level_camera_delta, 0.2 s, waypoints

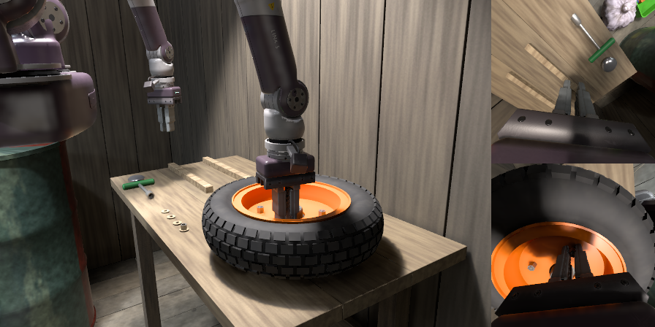R 63 288 642, 0 100 -1, -95 0 -33, 12. L -252 193 1166, 0 100 0, -90 0 43, 13. Base. Camera 380, -1 27 96, 100 4 0

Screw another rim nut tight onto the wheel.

R499500500499559499495 L500500500 B500500500
